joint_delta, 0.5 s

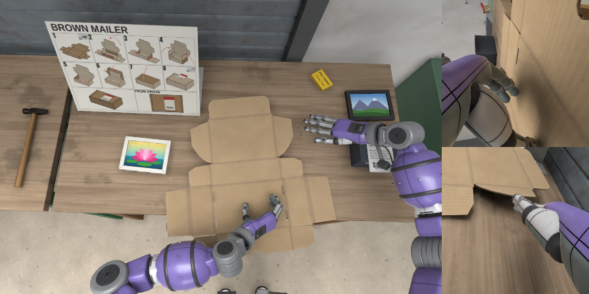R joints 93 38 -56 60 94 -69 -51, 637 -207 900, 1 4 -100, 47 88 4, 29, tips 56 104 75, 26 141 101, 4 154 102, -18 145 97. L joints 62 45 -71 134 4 -53 -9, 439 22 869, 76 5 -65, -11 99 -5, 64, tips 18 -8 124, 22 -87 125, 4 -86 126, -13 -87 121. Torso joints 410. Base. Camera 334 136 1784, 30 1 -95, 4 -100 0

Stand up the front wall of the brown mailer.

R434437516452492589399501t500500500i501503496m500500501r500499500 L493501501492496513506485t508496501i500501500m500499500r500500500 B500500500
